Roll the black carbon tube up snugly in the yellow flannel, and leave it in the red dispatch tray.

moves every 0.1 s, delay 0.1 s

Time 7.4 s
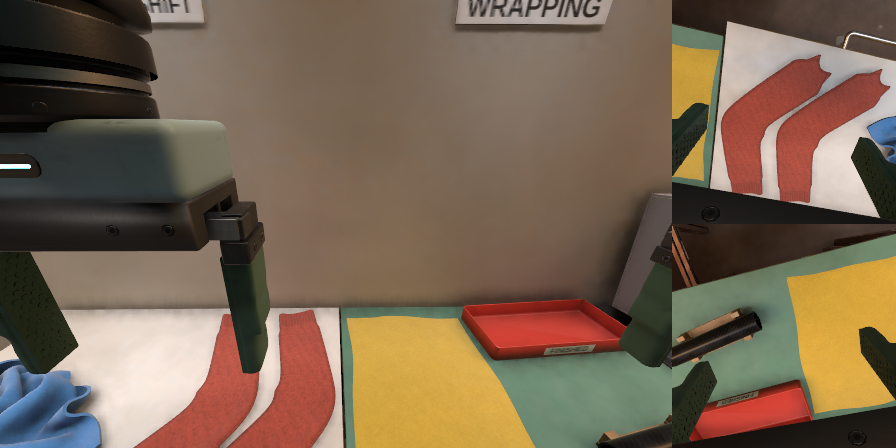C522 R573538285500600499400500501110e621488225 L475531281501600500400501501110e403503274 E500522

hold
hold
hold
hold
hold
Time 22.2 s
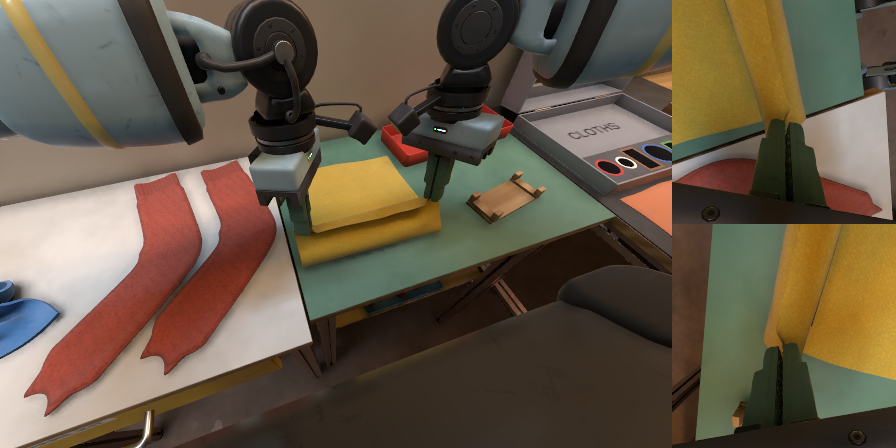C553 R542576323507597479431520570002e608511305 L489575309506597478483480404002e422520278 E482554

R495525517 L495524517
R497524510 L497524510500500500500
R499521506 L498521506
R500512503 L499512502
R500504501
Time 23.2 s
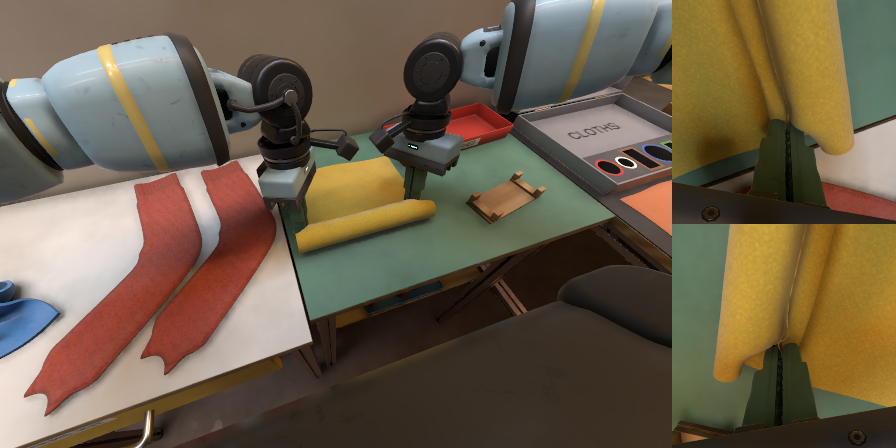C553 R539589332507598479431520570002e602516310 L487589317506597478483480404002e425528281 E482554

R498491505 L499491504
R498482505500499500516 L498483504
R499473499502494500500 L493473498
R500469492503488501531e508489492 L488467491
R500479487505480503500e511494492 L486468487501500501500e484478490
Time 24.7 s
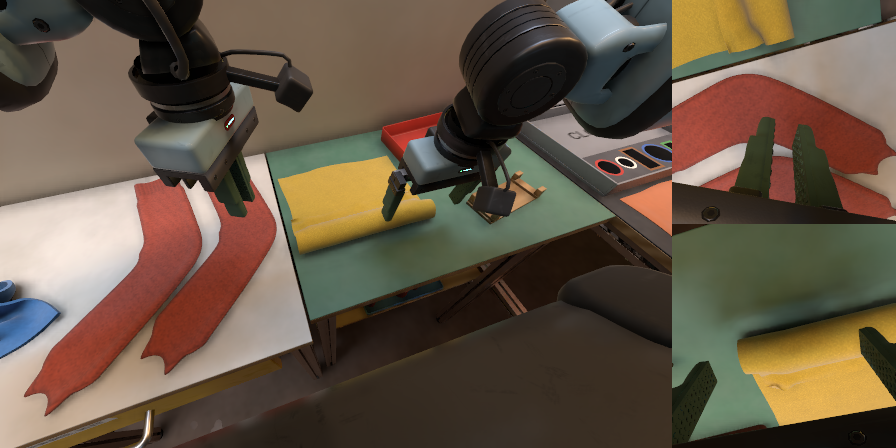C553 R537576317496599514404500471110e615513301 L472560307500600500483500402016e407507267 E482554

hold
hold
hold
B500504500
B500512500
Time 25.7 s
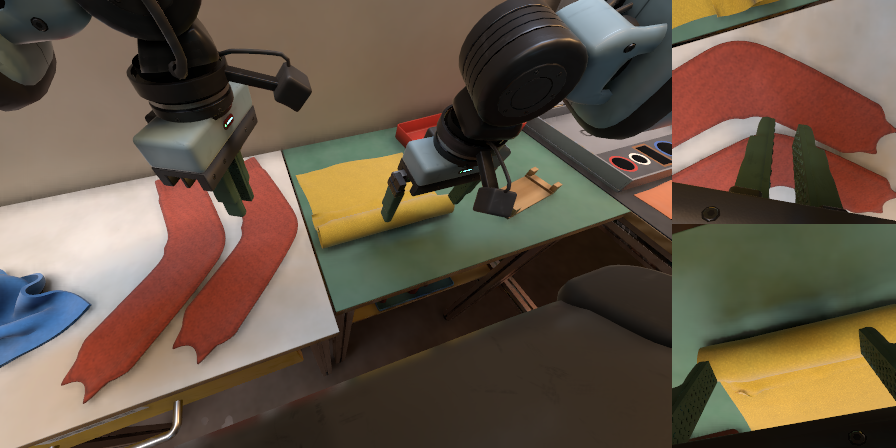C553 R537576317496599514404500471110e615513301 L472560307500600500483500402016e407507267 E482554

B500519500
B500510500
hold
hold
hold
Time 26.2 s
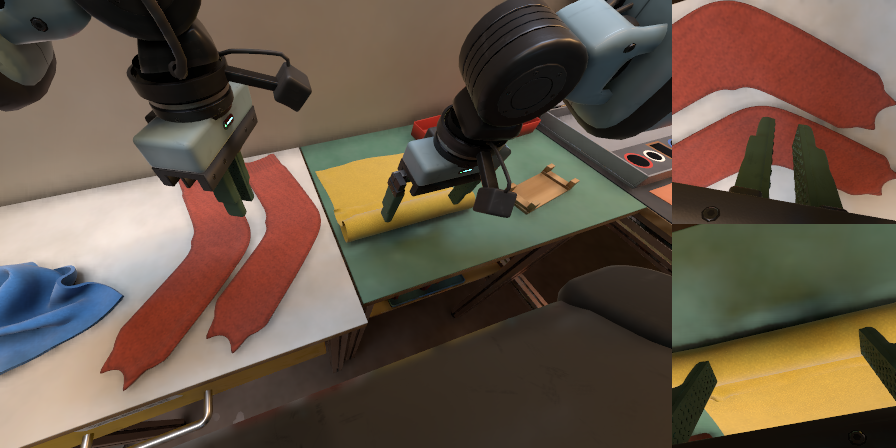C553 R537576317496599514404500471110e615513301 L472560307500600500483500402016e407507267 E482554

hold
L499500499
hold
hold
R501509495500499500500
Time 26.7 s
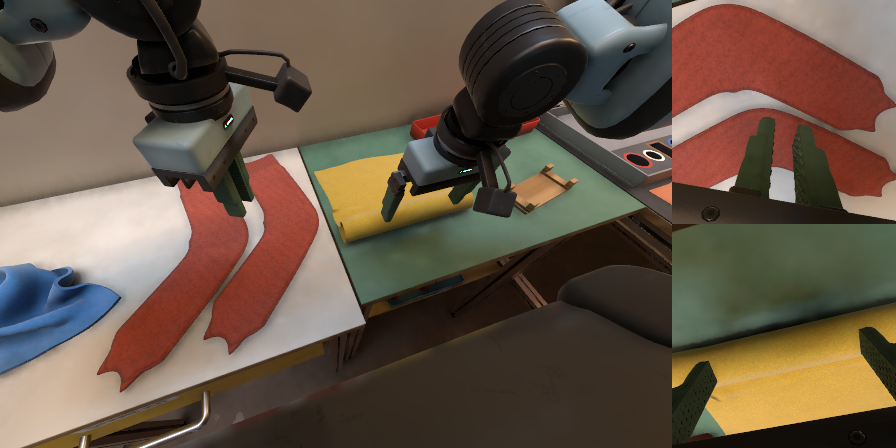C553 R537576317496599514404500471110e615513301 L472560306500600500483500402016e406507267 E482554

R502519491
R502527493
R501528497
R499519504
R496505512
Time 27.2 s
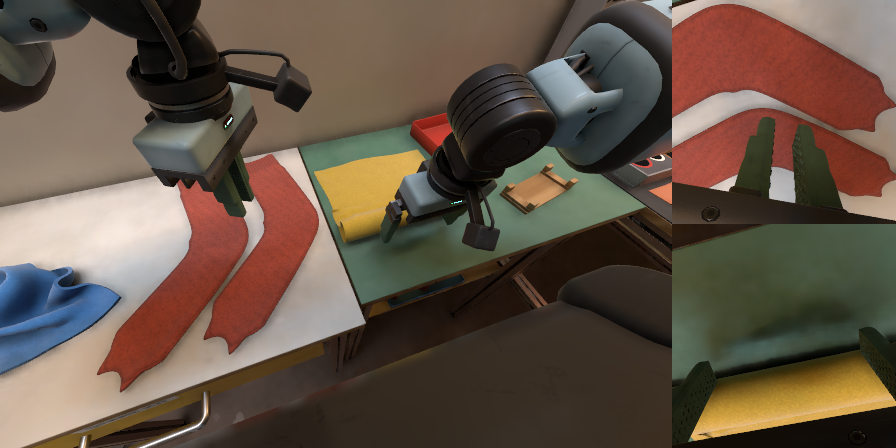C553 R537587314496599514405500470110e615516303 L472560306500600500483500402016e406507267 E482554

R494492518e497499503
R492485522e495496503
R492485525e492495504
R491489528
R490494530
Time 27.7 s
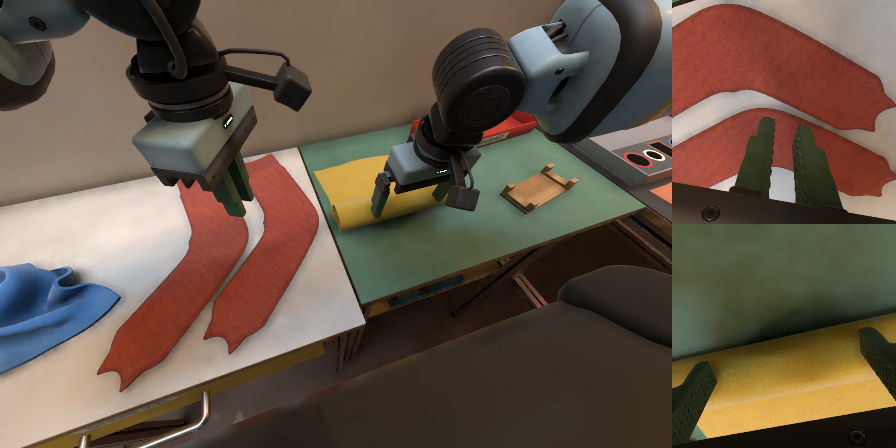C553 R534582326496599514405500470110e612515305 L472560306500600500483500402016e406507267 E482554

R490496530
R493492522
R496488512
R498491505
hold
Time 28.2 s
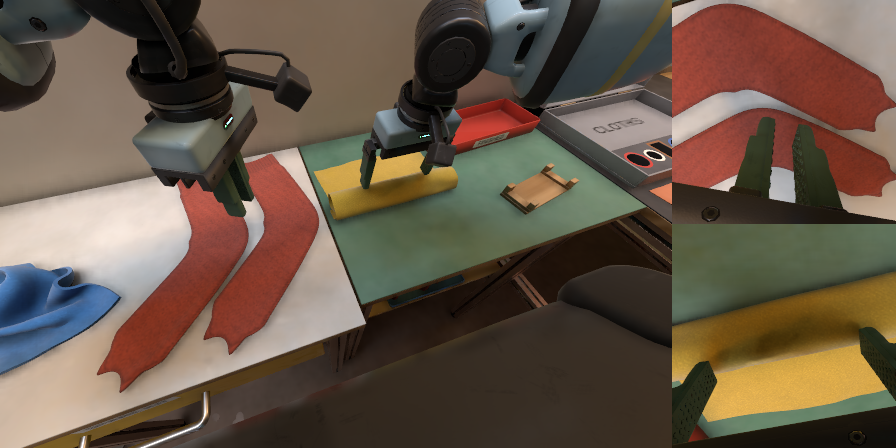C553 R530578337496599514405500470110e606513308 L472560306500600500483500402016e406507267 E482554

hold
R506502483501499501500
R512506467e519507491
R510517472
R504528487
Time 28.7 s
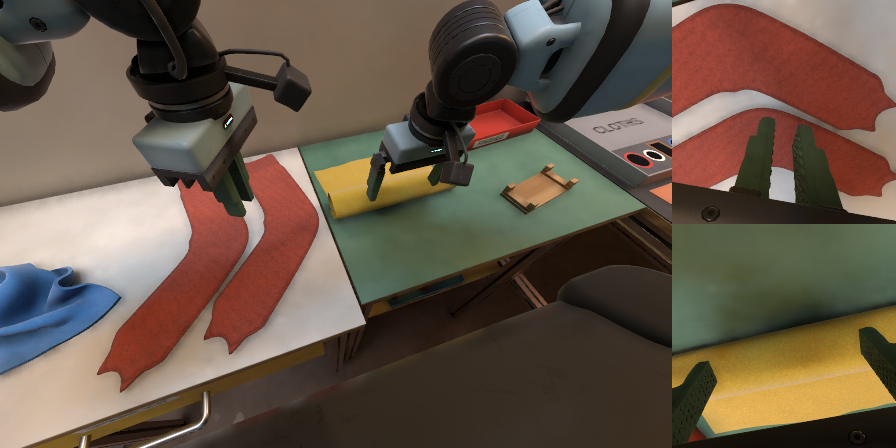C553 R533580329495599515405500469110e610514306 L472560307500600500483500402016e406507267 E482554

R500525501
R497513510
R494497516
R493485521
R491483526
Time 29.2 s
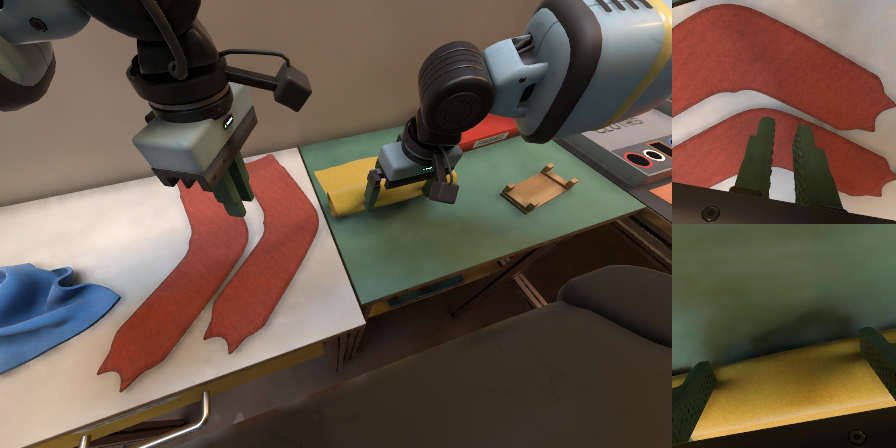C553 R532586332495599515405500469110e609517307 L472560306500600500483500402016e406507267 E482554

R490487528
R490492530e484500508
R490494530e485502508
R492491523
R495488514
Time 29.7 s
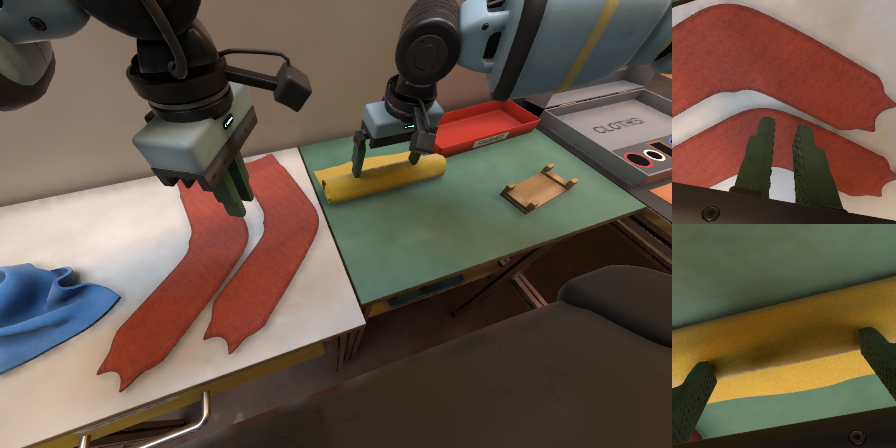C553 R527580348495599514405499469110e601515311 L472560306500600500483500402016e406507267 E482554

R498491506
hold
hold
hold
hold
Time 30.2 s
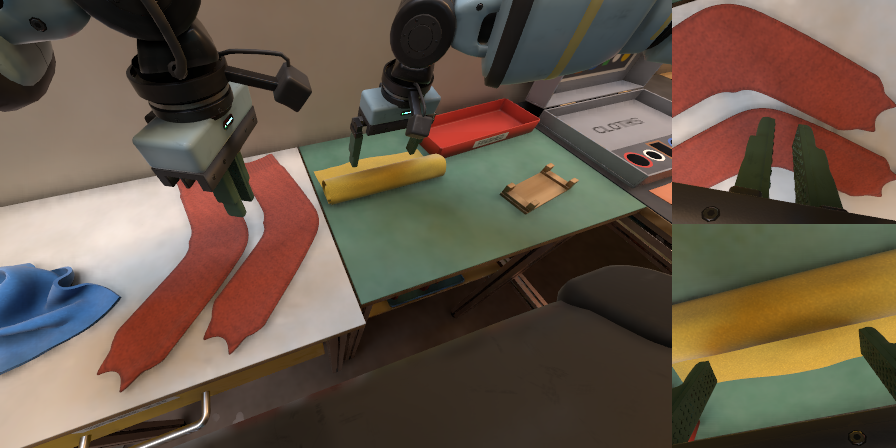C553 R526577350495599515405500469110e599514311 L472560306500600500483500402016e406507267 E482554

hold
R506501482
R512503465500500499500
R512507466
R509514475e513507496
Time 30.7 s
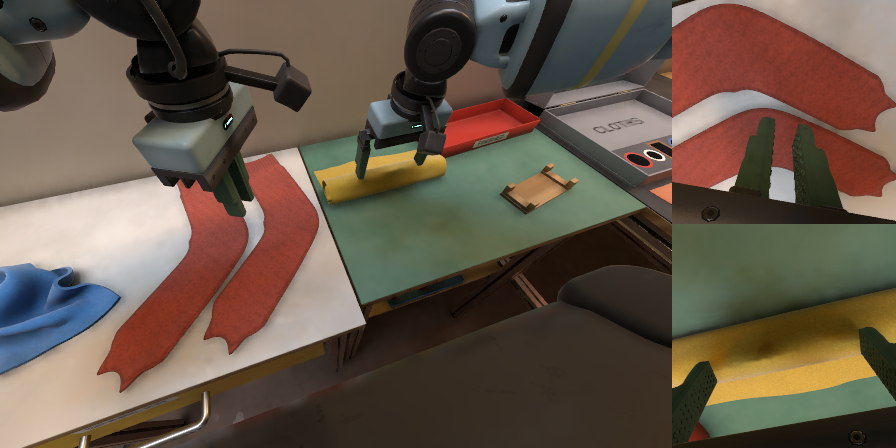C553 R529578341495599515405500469110e603513309 L472560306500600500483500402016e406507267 E482554

R505522487499500500500
R501527497
R498518505
R497505510
R495492516
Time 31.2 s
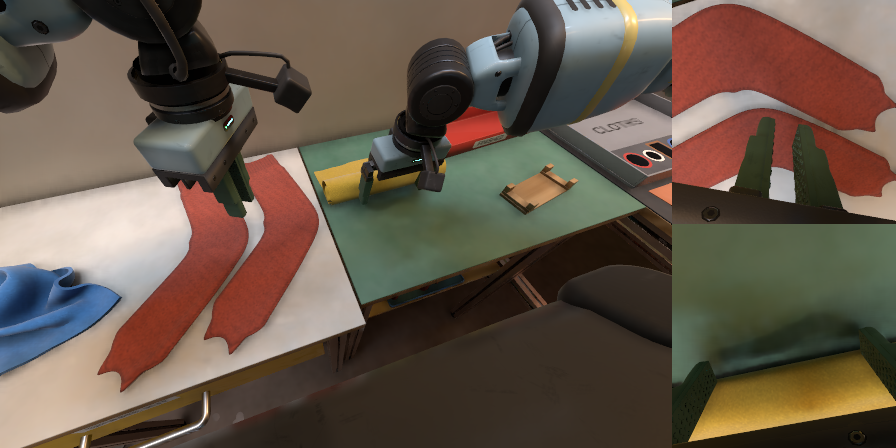C553 R530589338496599514405500469110e605518309 L472560307500600500483500402016e406508267 E482554

R493485520
R492485524
R492488524
R494486518e489498504
R497483509e495497501
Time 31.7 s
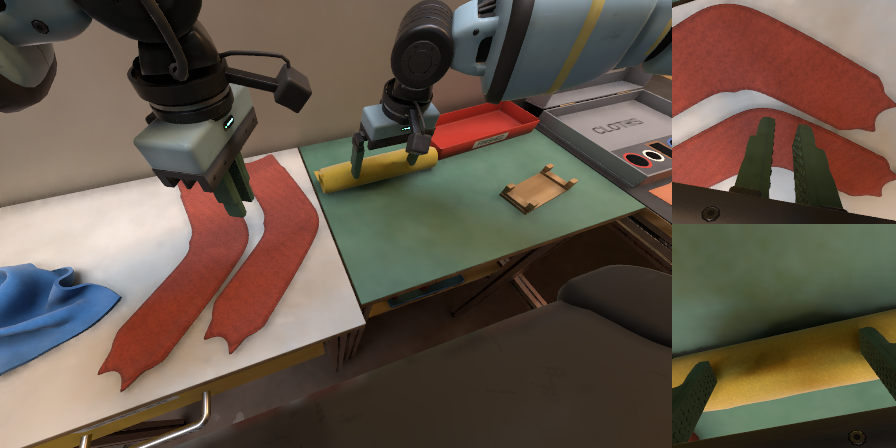C553 R527582349496599514405500469110e599515311 L472560307500600500483500402016e406507267 E482554

R499488503
hold
hold
hold
hold
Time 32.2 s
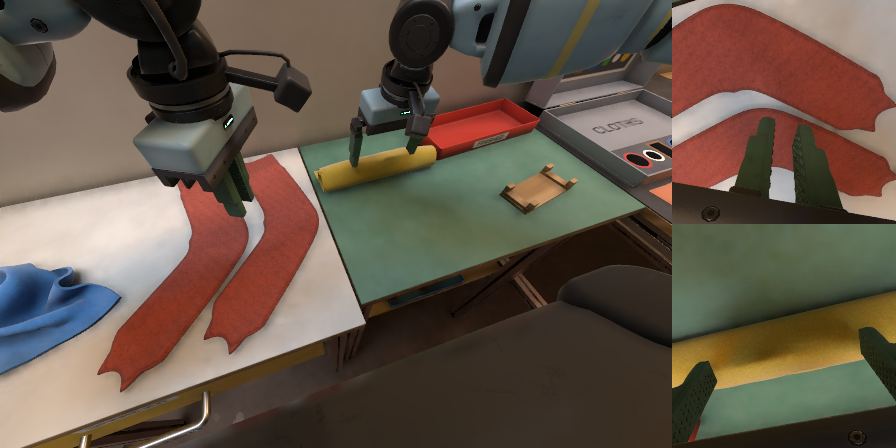C553 R526578351495599514405500469110e598514312 L472560307500600500483500402016e406507267 E482554

hold
hold
R504504488
R507511478
R506521483
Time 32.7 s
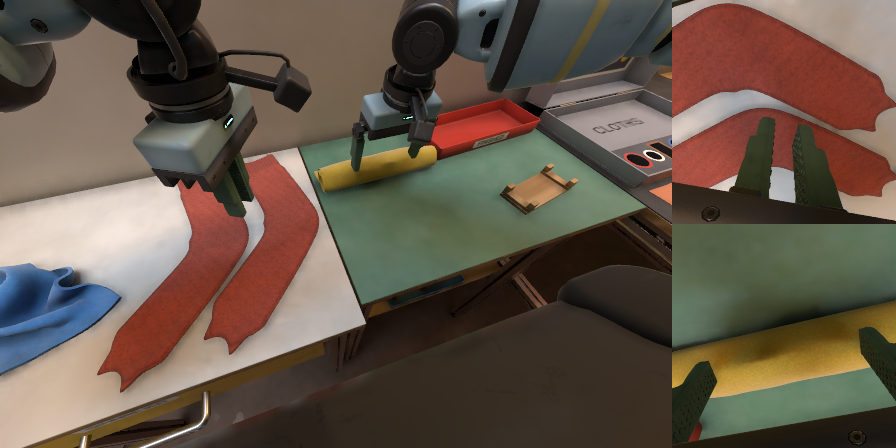C553 R527579347496599514405500469110e600514311 L472560306500600500483500402016e406507267 E482554

R503528493
R499522503
R496508511
R494493517e492502504
R493484521
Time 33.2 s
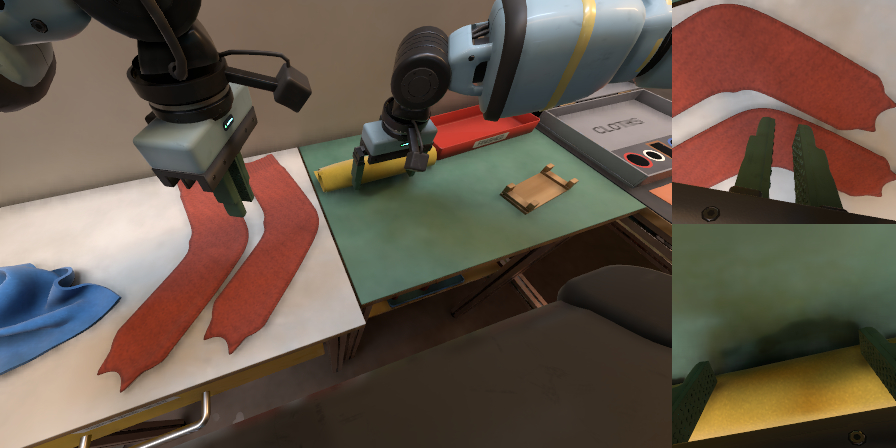C553 R527588347496599514405500469110e600517312 L472560306500600500483500402016e406507267 E482554

R493485521
R493489519
R494494519
R494495519
R495490513
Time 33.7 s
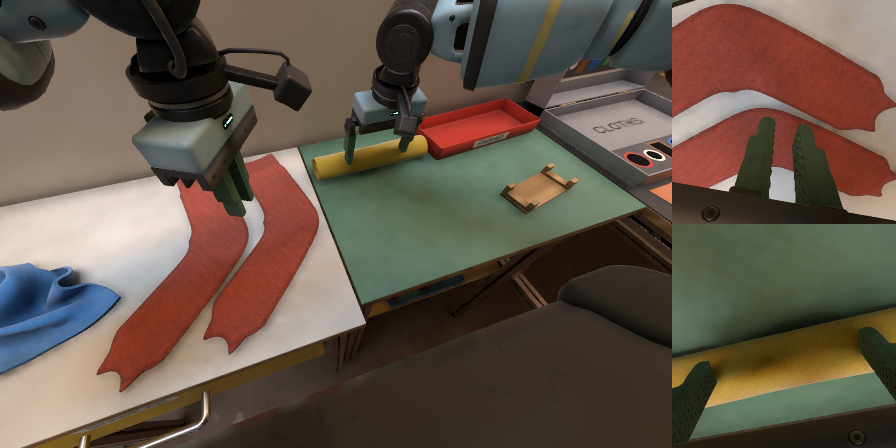C553 R524581358495599514405500469110e594516314 L472560306500600500483500402016e406507267 E482554

R497486507
R499490503
R500496501
hold
hold
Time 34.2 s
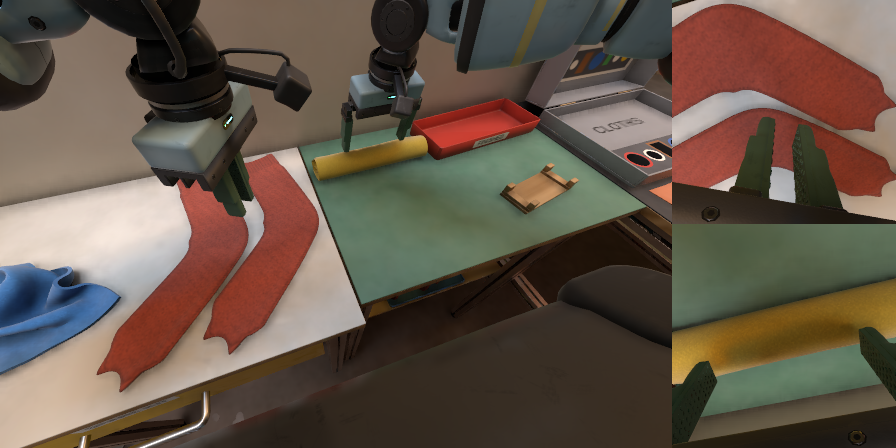C553 R523577361495599514405500469110e591514314 L472560306500600500483500402016e406507267 E482554

R501499499500511501496
R501497498499523503489
R501496496498531504500e502499499
R502496496497535504493
R502496497497537504500
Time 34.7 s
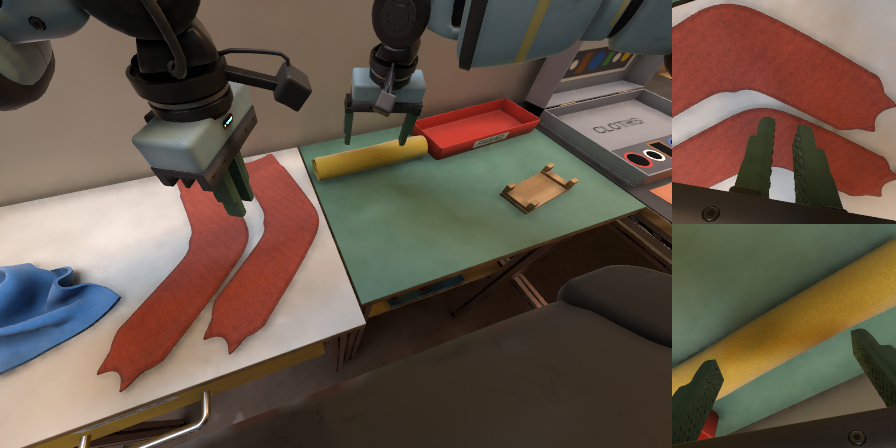C553 R523576360496599514400496506092e591514314 L472560306500600500483500402016e406507267 E482554

R501496498498537504494
R500499499498537504500
R499501500497538505493
R499502501497538505500
R500503501498537504495e499502501
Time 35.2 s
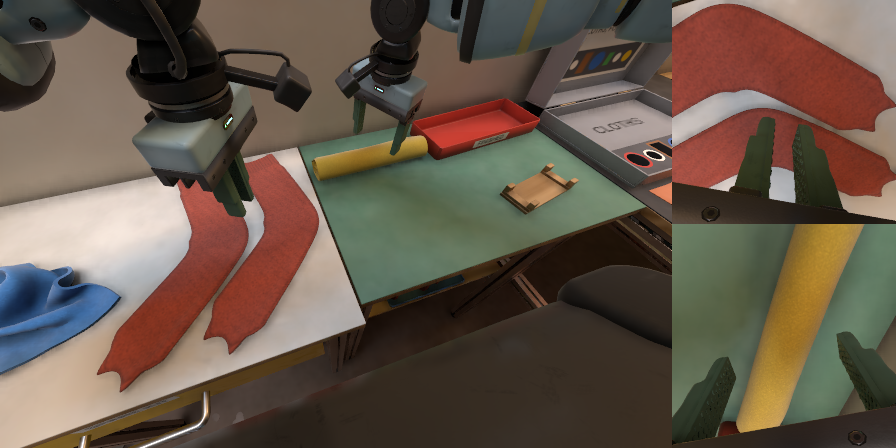C553 R523575360497599511429490570079e590511313 L472560306500600500483500402016e406507267 E482554

R500503501498532504500
R500503501499525503500
R500501501499514502500
hold
R500500500500501500500
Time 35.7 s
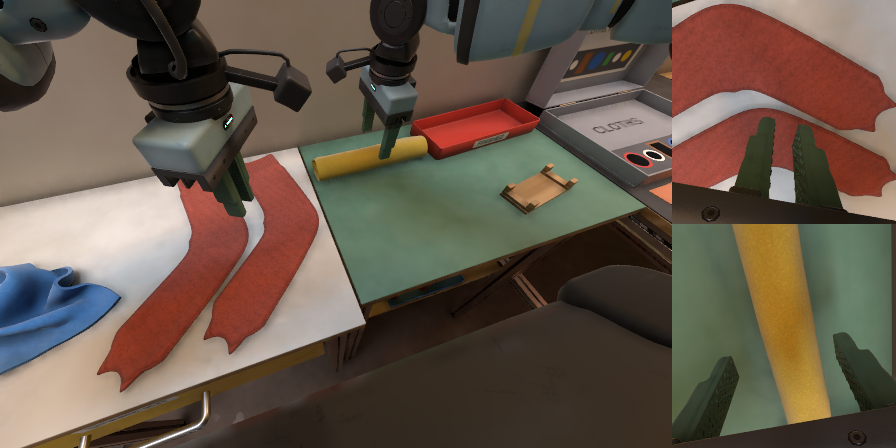C553 R523576360497600509468490594074e589511314 L472560306500600500483500402016e406507267 E482554

hold
hold
R498507502500499500500
R496515504500498500496
R496521504
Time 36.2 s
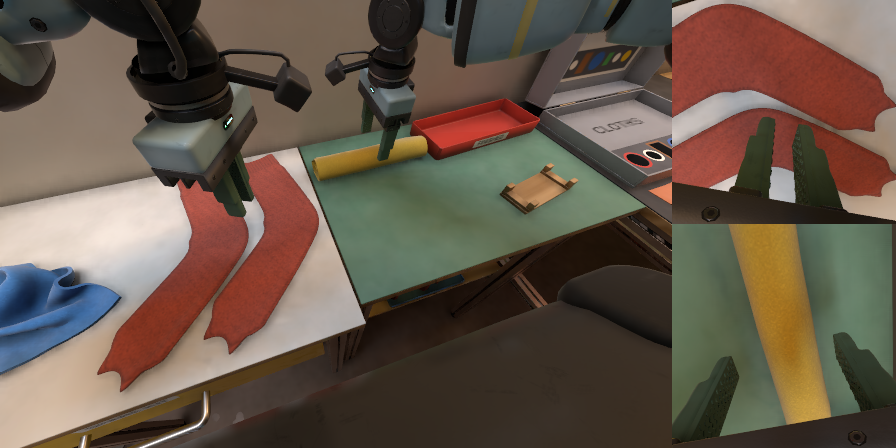C553 R523578361497600509468490594073e588511314 L472560306500600500483500402016e406507267 E482554

R498522503
R499519502e500513504
R499515502e502516504
R500508501e502512503
Re501504501
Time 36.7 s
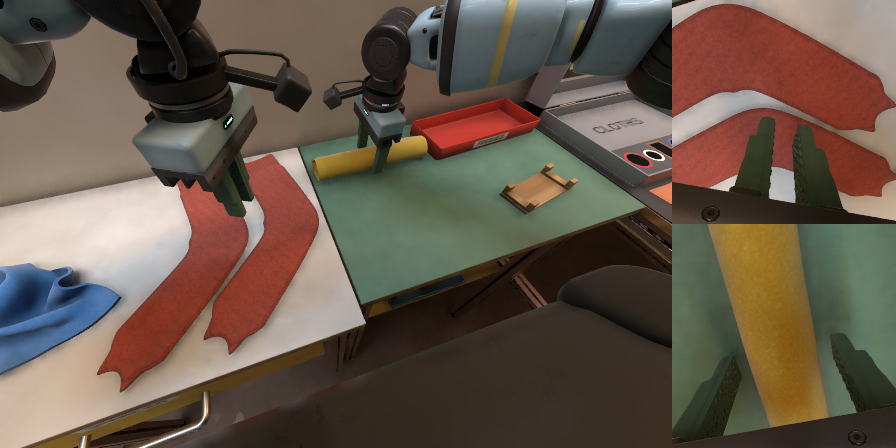C553 R522588362497600509467490594070e587518317 L472560306500600500483500402016e406507267 E482554

hold
R500500500500500500467
hold
hold
hold
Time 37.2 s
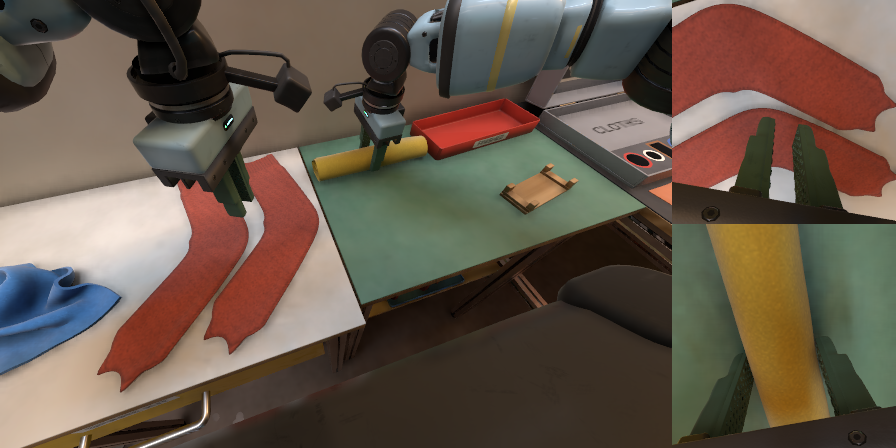C553 R522588362497600509467490594042e587519317 L472560306500600500483500402016e406507267 E482554

hold
hold
R500500500500500500494
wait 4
R500490499
R501479497
R501471496
R502468497
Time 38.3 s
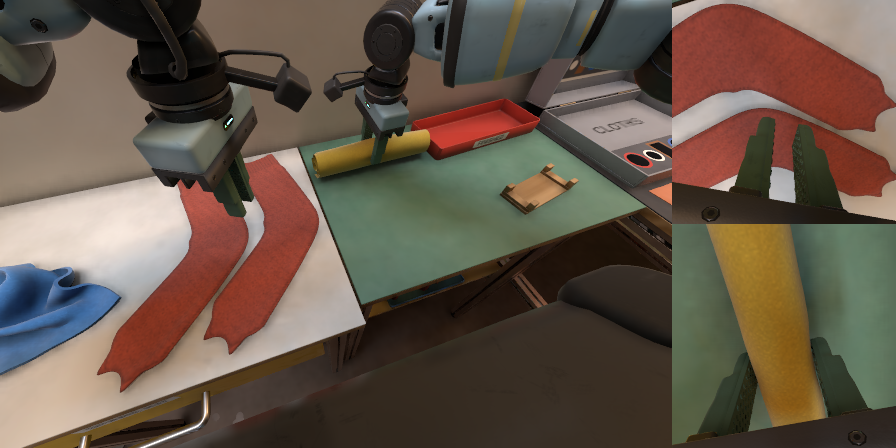C553 R522583361497600509467490594041e588517316 L472560306500600500483500402016e406507267 E482554

R507468501501500501500
R514470506502500501500
R524477511502499501500
R532485515503499501500e522502493
R538493520503499501500
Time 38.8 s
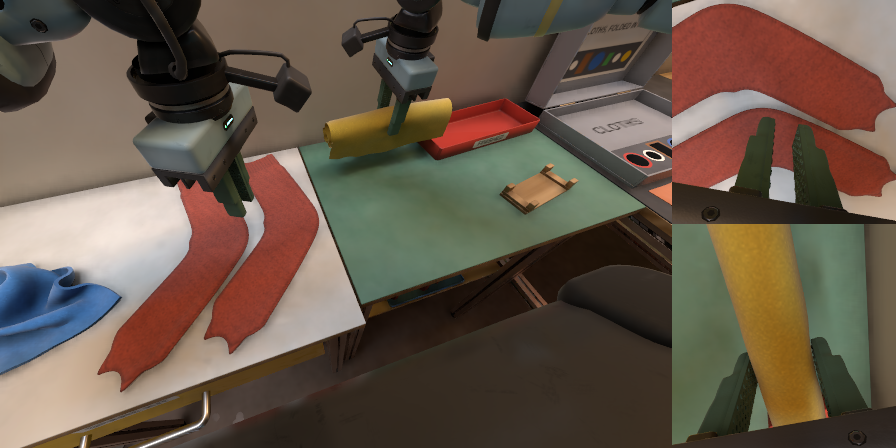C553 R530568364495599512466487593042e593510312 L472560307500600500483500402016e406507267 E482554

R544498525504499501500
R549499529504499501500
R553500530504499501500
R554501531504499501500
R553501531504499501500e516514495
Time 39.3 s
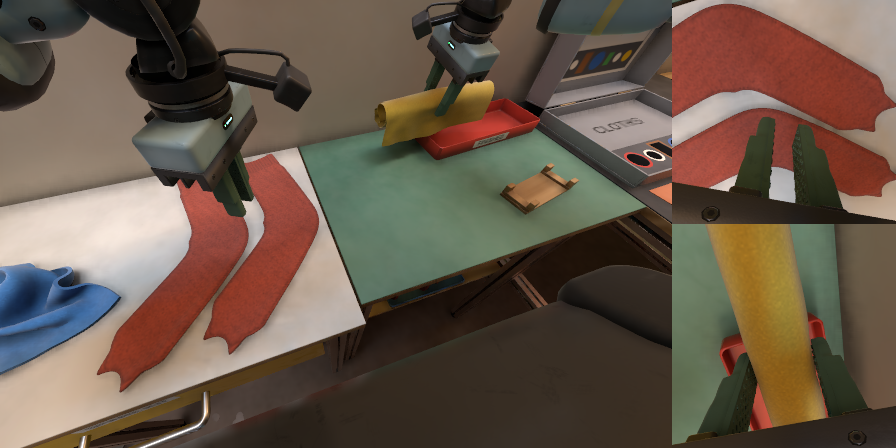C553 R556566379492598519465479591042e606514308 L472560306500600500483500402016e406507267 E482554

R549501528503499501500e511512497
R543502524
R535504519501500500500
R529506515
R524507512
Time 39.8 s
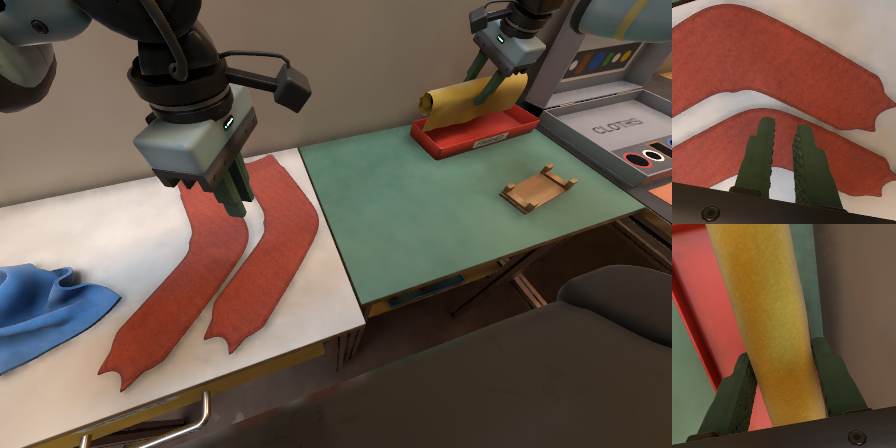C553 R580568392490597522464476590042e611520307 L472560307500600500483500402016e406508267 E482554

R518508509
R509505505
hold
R500499500
hold
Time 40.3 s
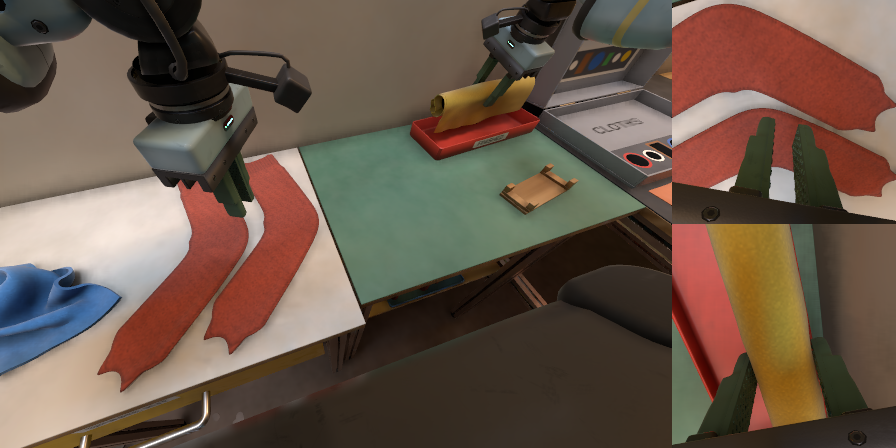C553 R586571395490597523464475590042e610522308 L472560307500600500483500402016e406508267 E482554

hold
hold
R498501504505500502500
R496503509509499503500
R496505509508499503500
R497508507506500503500
